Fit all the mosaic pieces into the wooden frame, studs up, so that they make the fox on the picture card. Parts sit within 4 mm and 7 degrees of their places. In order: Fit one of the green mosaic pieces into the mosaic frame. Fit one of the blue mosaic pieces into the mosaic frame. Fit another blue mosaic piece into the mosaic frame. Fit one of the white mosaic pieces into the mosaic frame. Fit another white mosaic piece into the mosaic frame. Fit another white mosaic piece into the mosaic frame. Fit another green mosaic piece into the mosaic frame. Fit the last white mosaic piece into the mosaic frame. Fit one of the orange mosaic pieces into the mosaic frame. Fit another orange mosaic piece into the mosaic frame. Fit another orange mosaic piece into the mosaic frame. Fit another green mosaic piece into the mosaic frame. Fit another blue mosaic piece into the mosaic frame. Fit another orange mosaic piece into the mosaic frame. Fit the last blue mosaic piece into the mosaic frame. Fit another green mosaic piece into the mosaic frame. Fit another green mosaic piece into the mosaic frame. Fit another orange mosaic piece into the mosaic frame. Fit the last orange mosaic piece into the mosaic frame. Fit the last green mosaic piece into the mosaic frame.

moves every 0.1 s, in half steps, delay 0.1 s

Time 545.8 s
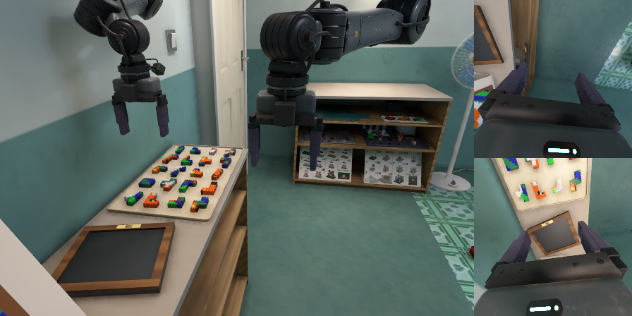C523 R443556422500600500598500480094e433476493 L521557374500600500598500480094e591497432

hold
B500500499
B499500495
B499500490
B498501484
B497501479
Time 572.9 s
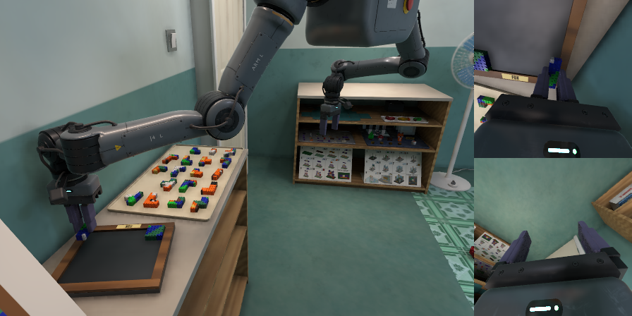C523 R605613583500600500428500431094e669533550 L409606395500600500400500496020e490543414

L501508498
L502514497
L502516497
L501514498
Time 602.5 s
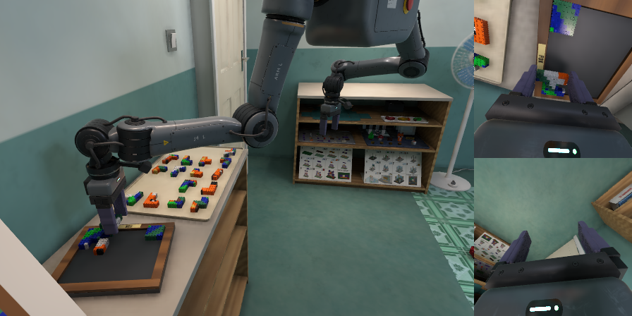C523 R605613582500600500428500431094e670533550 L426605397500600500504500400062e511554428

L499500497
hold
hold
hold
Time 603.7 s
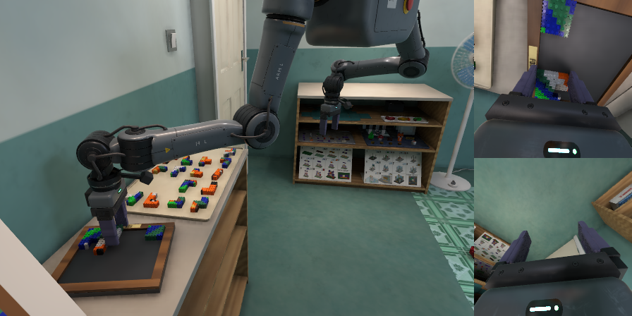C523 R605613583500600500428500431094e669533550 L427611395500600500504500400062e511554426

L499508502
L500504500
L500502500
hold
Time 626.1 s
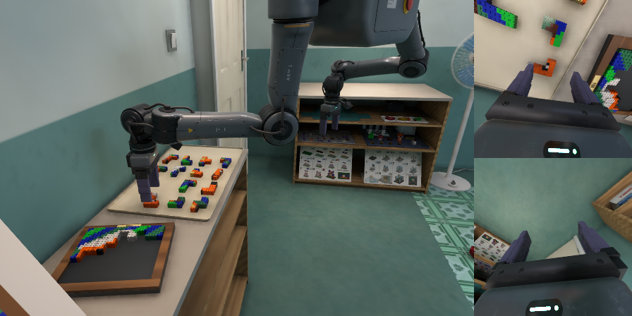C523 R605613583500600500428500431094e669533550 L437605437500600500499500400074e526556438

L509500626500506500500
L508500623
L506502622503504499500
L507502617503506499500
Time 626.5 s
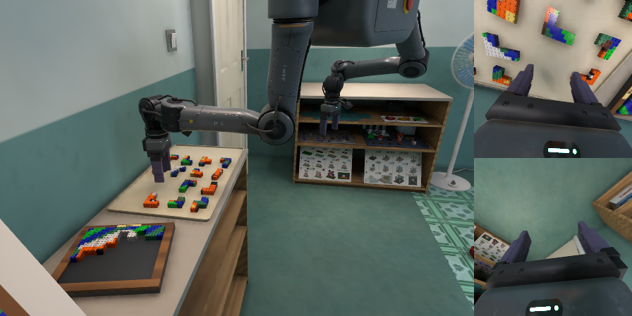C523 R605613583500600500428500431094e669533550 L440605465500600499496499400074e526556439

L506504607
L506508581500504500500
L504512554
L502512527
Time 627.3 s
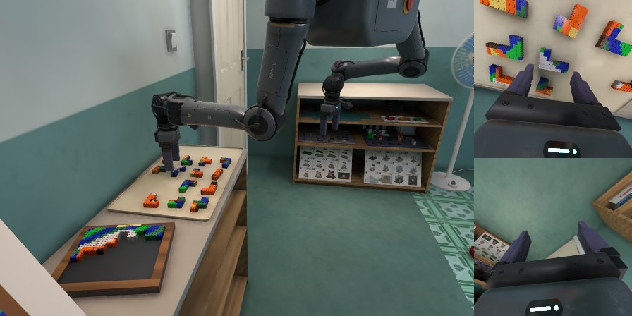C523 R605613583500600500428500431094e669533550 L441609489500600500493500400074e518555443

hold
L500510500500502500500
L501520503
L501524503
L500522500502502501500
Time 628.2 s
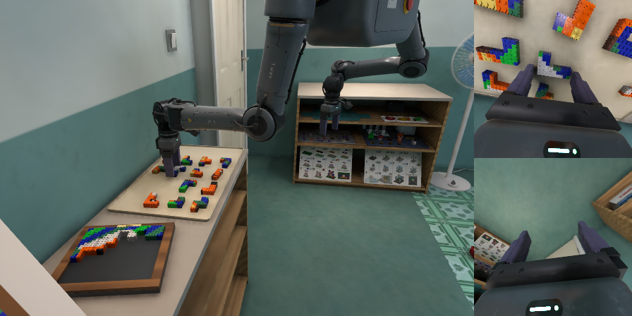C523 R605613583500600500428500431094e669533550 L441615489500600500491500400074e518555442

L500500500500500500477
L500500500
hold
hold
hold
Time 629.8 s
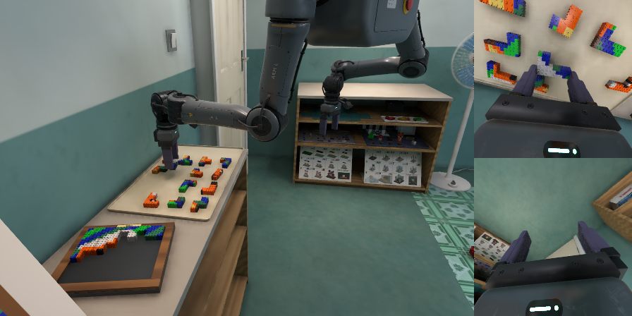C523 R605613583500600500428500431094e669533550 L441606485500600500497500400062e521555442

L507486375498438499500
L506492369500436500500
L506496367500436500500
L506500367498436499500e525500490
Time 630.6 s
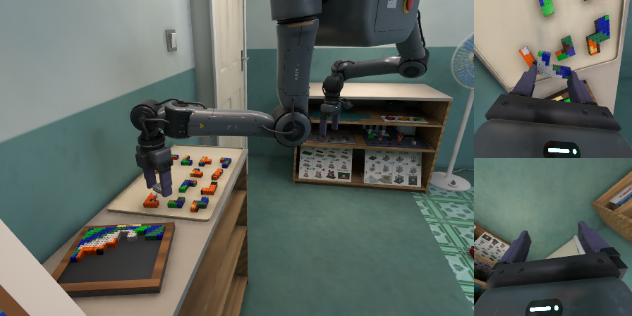C523 R605613583500600500428500431094e669533550 L444602429500600501580501440062e534557435

L503508370498436499500
L504512380500438500500
L503510401499450502500
L502508428498462499500
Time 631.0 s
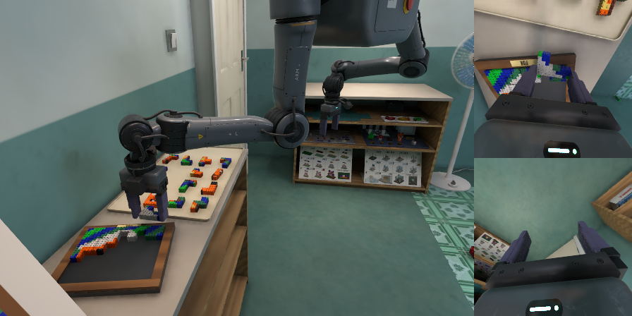C523 R605613583500600500428500431094e670533550 L445604400500600501599500485062e530557432

L499506460498476499500
L499502483
L500502496500498500500
hold
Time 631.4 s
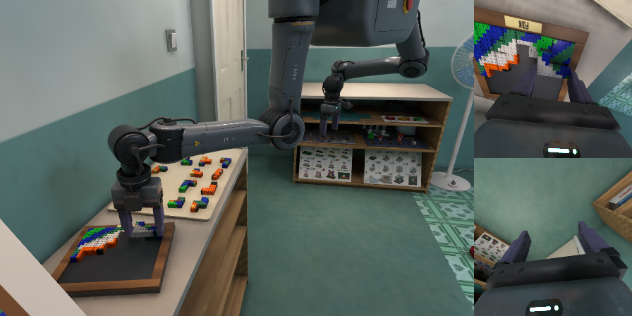C523 R605613582500600500428500431094e669533550 L446605389500600500600500505062e527556429

hold
hold
L497506501
L498514499
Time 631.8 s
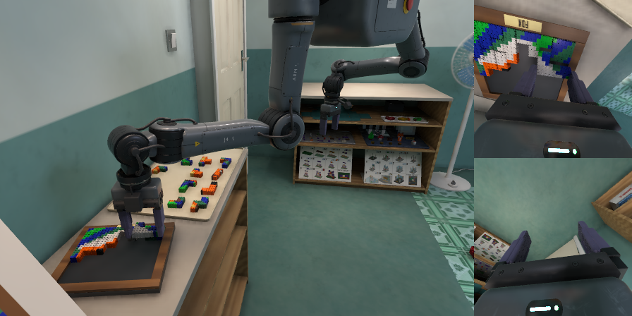C523 R605613583500600500428500431094e669533550 L446606389500600500600500505062e527556429

L501516498
L500514500
L500514500
L500514500499500502500
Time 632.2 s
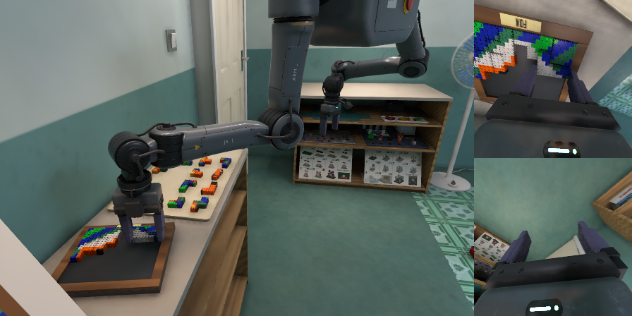C523 R605613583500600500428500431094e669533550 L446609389500600500600500505062e526556429

L501514503
L501510503
L499506502
L500504500
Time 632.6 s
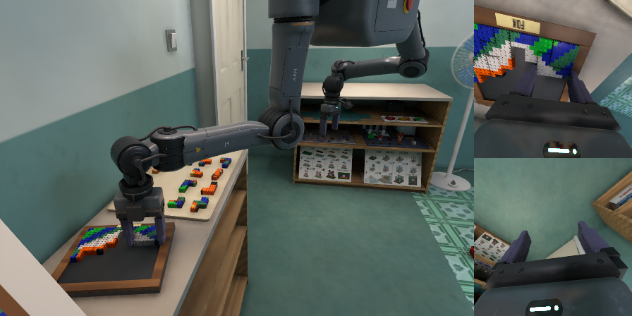C523 R605613583500600500428500431094e669533550 L446612389500600500600500505062e527556430

L500502500
hold
hold
L500500500500500500510
L500500500500500500505
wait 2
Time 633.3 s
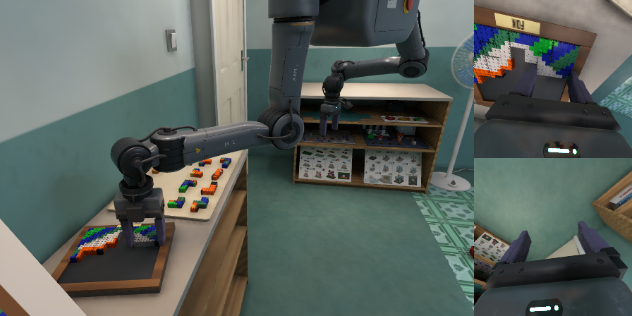C523 R605613583500600500428500431094e669533550 L446612389500600500600500505062e527556430

hold
hold
hold
hold
L500482500
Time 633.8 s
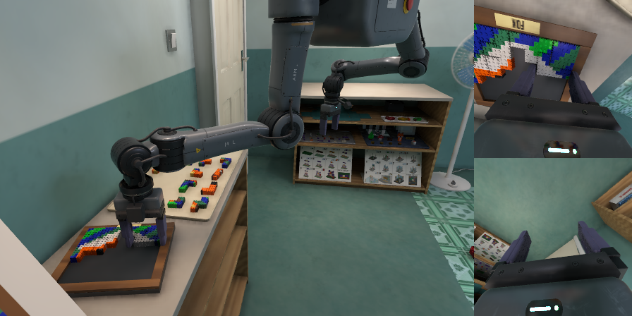C523 R605613583500600500428500431094e669533550 L446612389500600500600500505067e527556430

L499464502500500500486
L495460516500502500500
L492466535
L486476571501506498500
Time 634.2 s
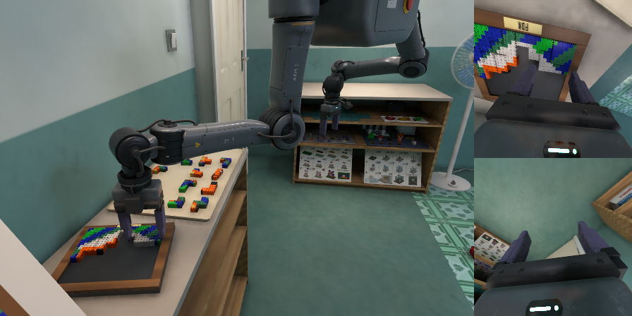C523 R605613582500600500428500431094e669533550 L445606391499600500600501504067e527556429

L479486602500510500500
L475494619500512500500
L476500622500512500500
L475506619502510501500
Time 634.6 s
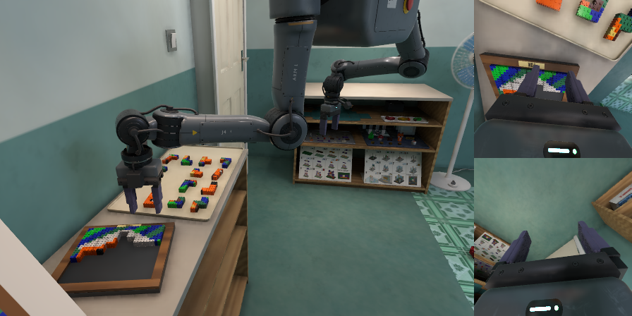C523 R605613583500600500428500431094e669533550 L441602411500600500600500498053e529556429

L476510610503510499500
L480514584503508499500
L486518557500506500500
L495522530
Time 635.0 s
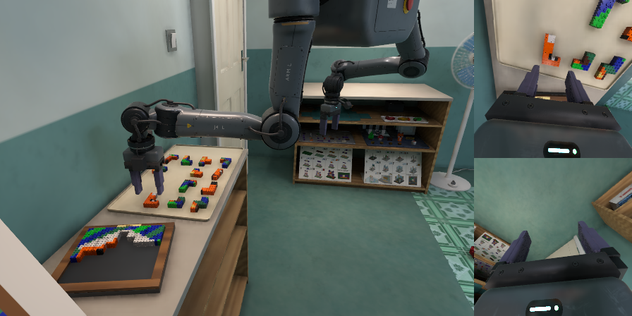C523 R605613583500600500428500431094e669533550 L436604434500600500600500490053e526556430

L498520511
L499514502502500501500
L500508500
hold
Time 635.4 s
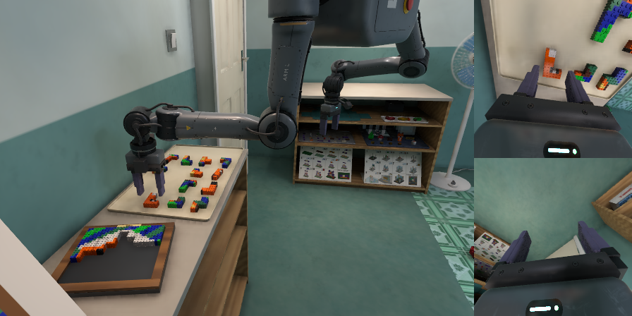C523 R605613583500600500428500431094e669533550 L435608439500600500599500489053e525556432

hold
hold
L500510500
L500520500
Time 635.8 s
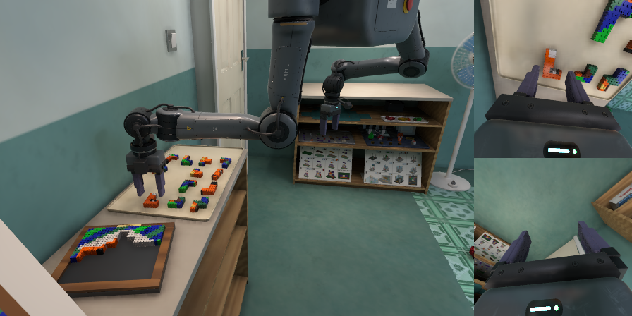C523 R605613583500600500428500431094e669533550 L435609438500600500599500489053e526556432

L500522500
L500522500500498500500
L500516500
L500510500
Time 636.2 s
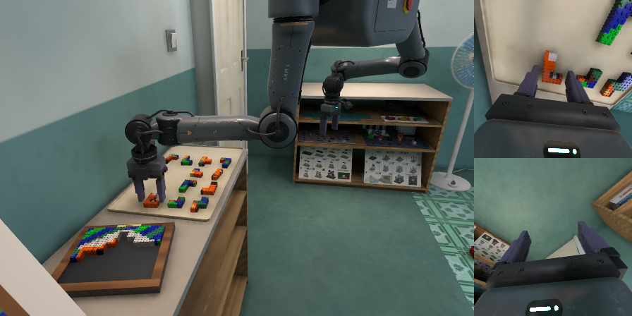C523 R605613583500600500428500431094e669533550 L436614438500600500599500490053e525556433

hold
hold
L500498500500500500477
hold
L500500500
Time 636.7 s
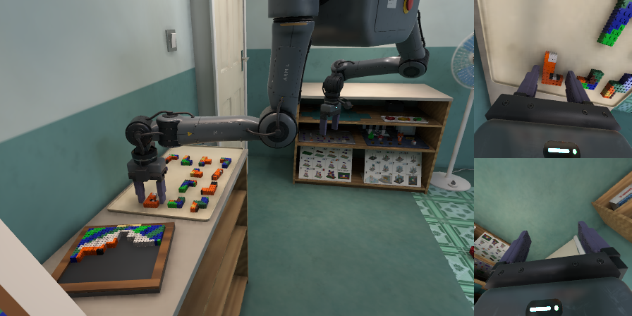C523 R605613583500600500428500431094e669533550 L435614439500600500599500490053e525556433

hold
hold
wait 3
L500480500
L501460498
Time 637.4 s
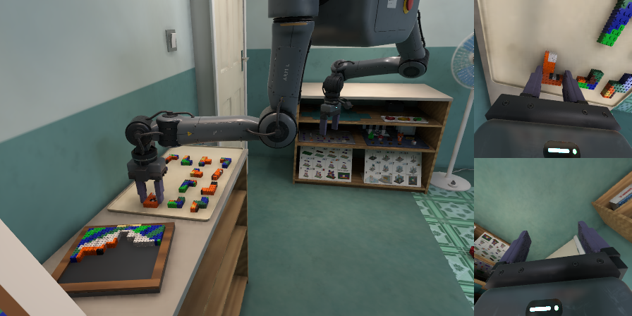C523 R605613583500600500428500431094e669533550 L435614439500600500599500490041e525556433

L502458482
L501464461500498500500
L502470426500494500500
L506478393500492500500
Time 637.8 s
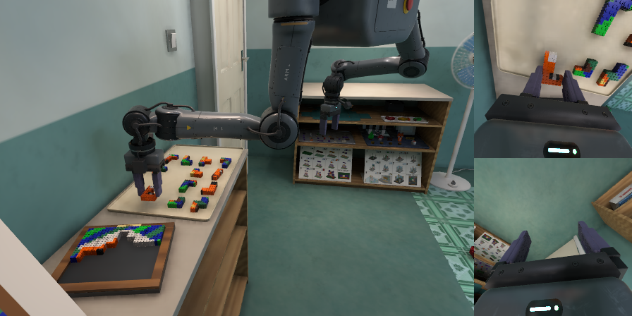C523 R605613583500600500428500431094e669533550 L436606434500600500600500490041e526556431

L506490374500490500500
L506498369498490499500
L506504369498490499500
L505510376500490500500
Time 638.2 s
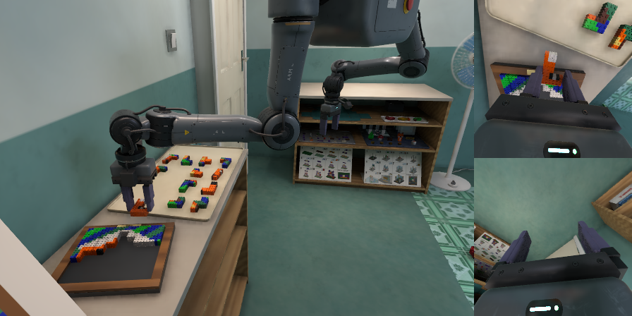C523 R605613583500600500428500431094e670533550 L437603408500600501600500498041e524556429

L504510399500492500500
L503508427497494501500
L502506459497496501500
L502504482
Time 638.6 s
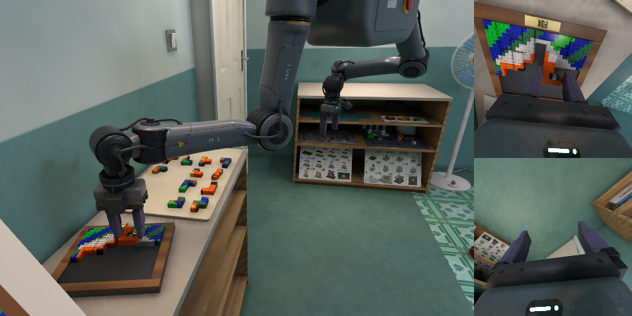C523 R605613582500600500428500431094e670533550 L438605385500600501600500504041e519555425

hold
hold
hold
L498506499
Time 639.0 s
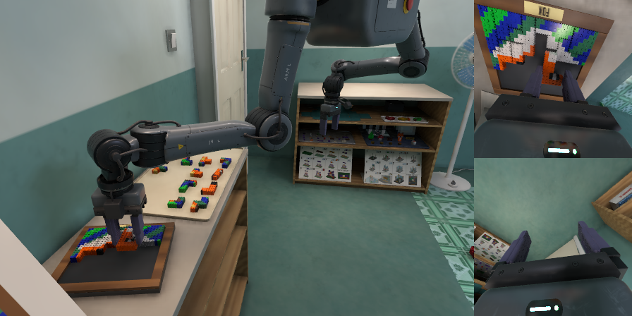C523 R605613583500600500428500431094e669533550 L438605383500600500600500505041e518555425

L497514498
L498516499500498500500
L500514500
L500514500
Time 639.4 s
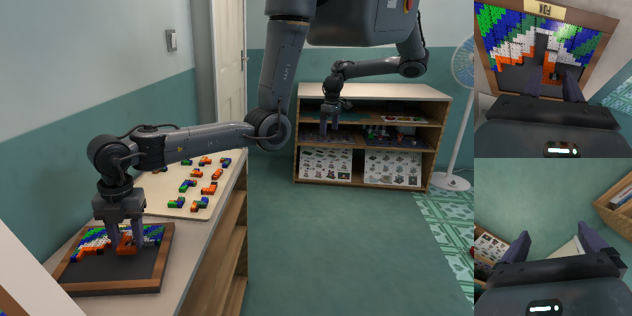C523 R605613583500600500428500431094e669533550 L438608383500600500600500505041e518555425

L500514500
L501512503
L502510504
L501508503
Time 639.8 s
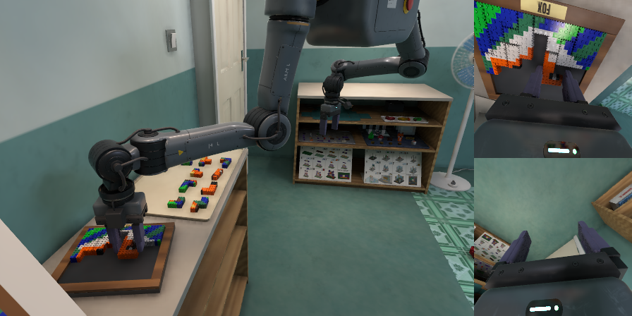C523 R605613583500600500428500431094e669533550 L438611383500600500600500505041e518555425

L500506500
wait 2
L500502500500500500510
L500502500500500500505
hold
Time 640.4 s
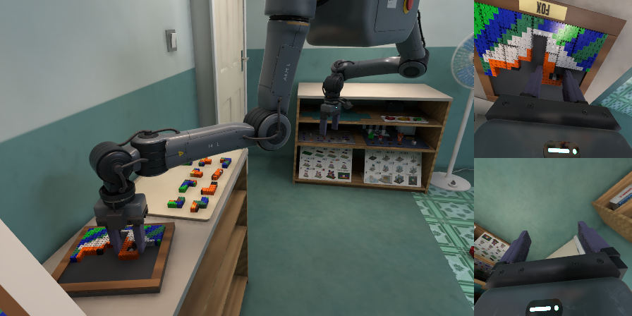C523 R605613583500600500428500431094e669533550 L438612383500600500600500505041e518555425

hold
hold
hold
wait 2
L500480500
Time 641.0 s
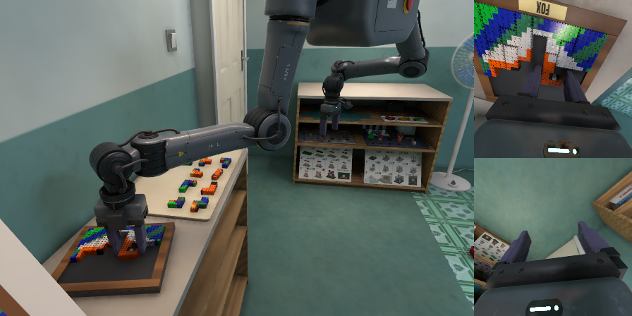C523 R605613583500600500428500431094e669533550 L438612383500600500600500505046e518555425

L501464503500502500507
L502460515500508500500
L508466536500516500500
L516476569500534500500e532506527
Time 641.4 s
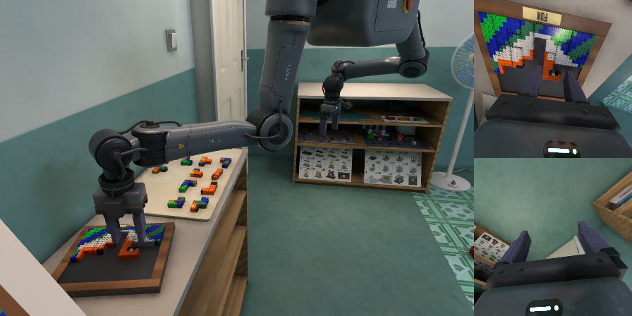C523 R605613582500600500428500431094e669533550 L438605386500600500600500501046e519555425

L519486597500552500500e542508538
L522494615500560500500e548506537
L523500621501562498500
L525502622501564498500
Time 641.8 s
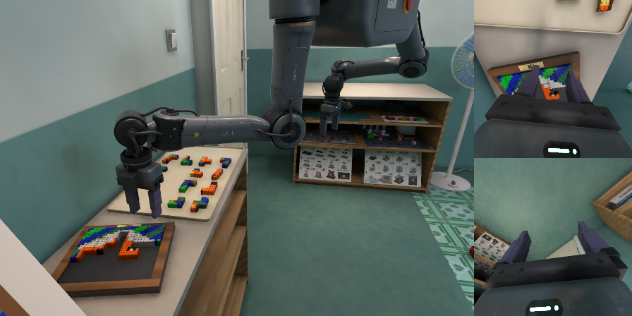C523 R605613583500600500428500431094e669534550 L443602408500600500592500462053e528557432

L523500621500564500500
L523500621500562500500
L524500624503562499500
L524502624503564499500
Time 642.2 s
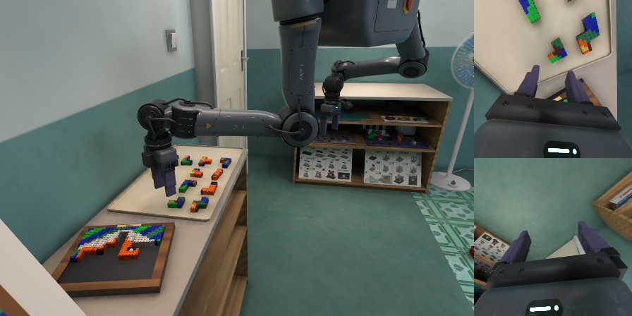C523 R605613583500600500428500431094e669534550 L449602435500600499564499423053e538556435

L522502623501564498500
L523502621500564500500
L523502621502564501500
L522506615501560498500
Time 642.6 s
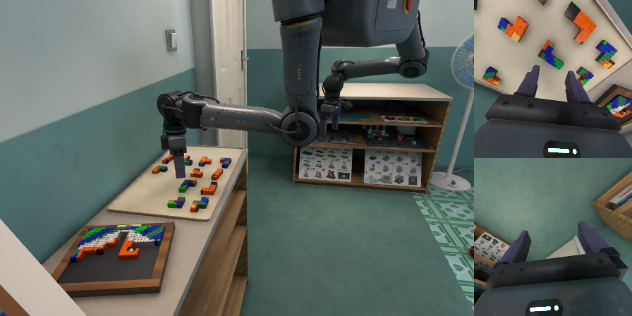C523 R605613583500600500428500431094e669534550 L454602463500600499519499402053e540556435

L520510607501556498500
L515516582503546499500
L510520556502532501500
L505522527500516500500
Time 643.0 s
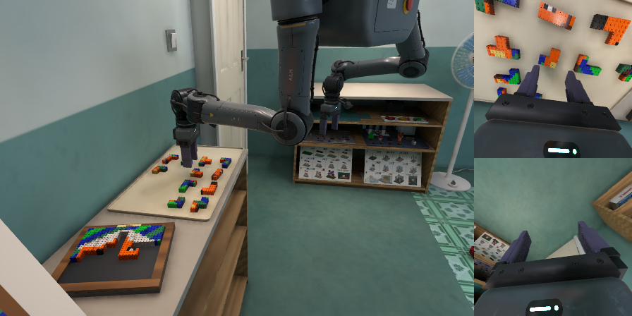C523 R605613583500600500428500431094e669534550 L458605484500600500480500402053e536557438

L502520508501506498500
L499514502
L499508502
hold
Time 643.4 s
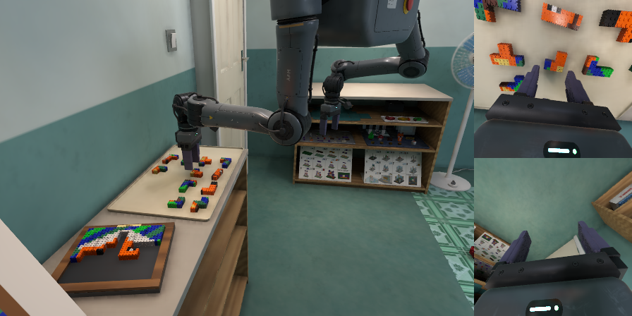C523 R605613583500600500428500431094e669534550 L459608486501600500475500403053e534557438

hold
hold
L500510500499502502500
L500520500
L501522498500502500500
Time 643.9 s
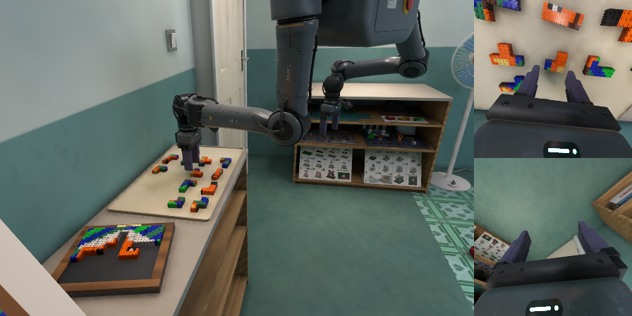C523 R605613583500600500428500431094e669534550 L459610486500600500474500403053e533557437

L500522500
L500516500
L500508500
hold
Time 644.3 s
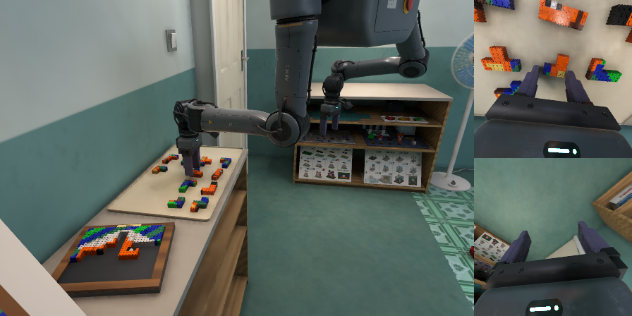C523 R605613583500600500428500431094e669534550 L459614486500600500474500404053e532557435

hold
L500500500500500500477
hold
hold
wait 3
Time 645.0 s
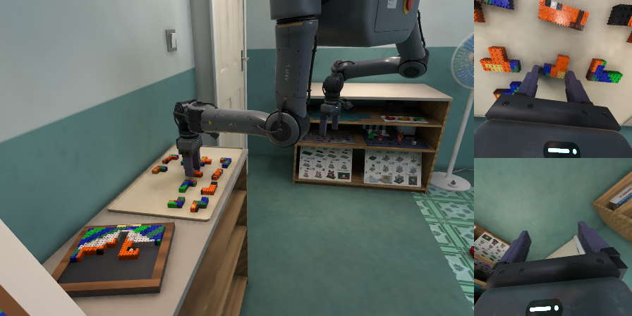C523 R605613583500600500428500431094e669534550 L459615486500600500474500404046e532557435

hold
hold
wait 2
L500480500
L499460497
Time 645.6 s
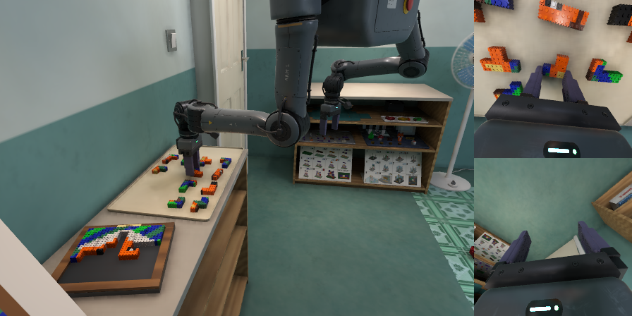C523 R605613583500600500428500431094e669534550 L459614486500600500474500404041e532557435

L495456485500494500500
L486462465500484500500
L473472434500470500500
L461480407498456499500e506498509
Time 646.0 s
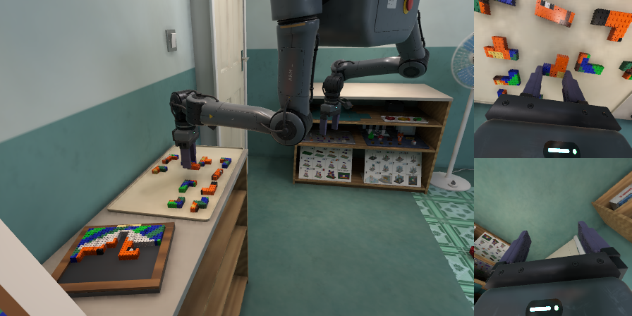C523 R605613583500600500428500431094e669534550 L457605480500600500482500402041e535557437

L456486390498448499500
L453490386500446500500
L453496383499446502500
L451500382497444501500
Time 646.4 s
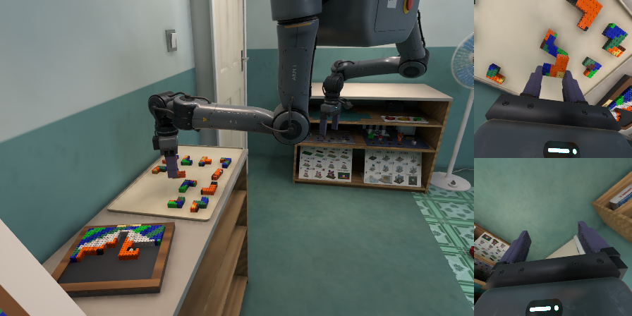C523 R605613583500600500428500431094e669533550 L447602456500600501522501402041e535556439

L449500381498444499500
L451498382499446502500
L453498383499446502500
L454500381497446501500
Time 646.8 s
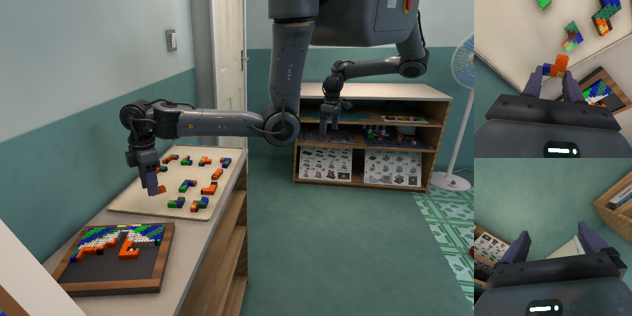C523 R605613583500600500428500431094e670533550 L436602430500600501561500421041e527556437

L449500381497444501500
L449500381499444502500
L451502382500446500500
L453506383500446500500
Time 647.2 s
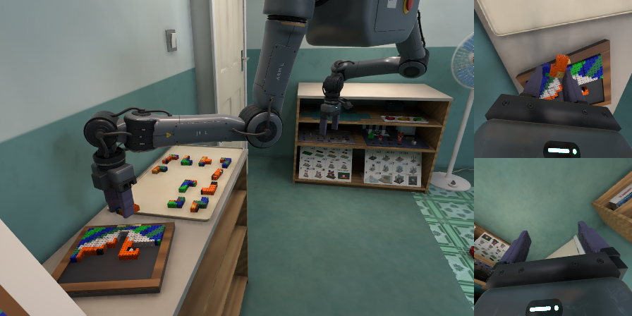C523 R605613583500600500428500431094e670533550 L425602403500600501588500453041e514555429

L452508385499446502500
L456508392497448501500
L464508411497456501500
L472508435497468501500
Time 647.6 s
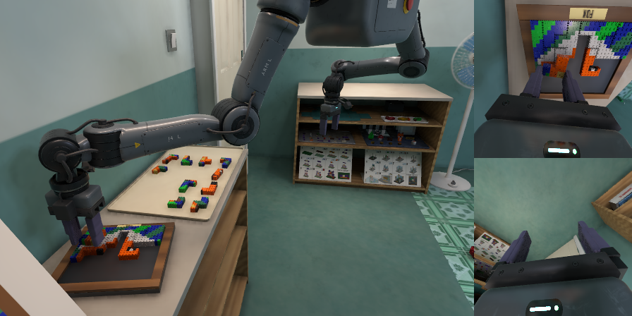C523 R605613582500600500428500431094e670533550 L415604379500600501600500492041e498548419

L485506464497482501500
L494502487499492502500
L499502497
hold
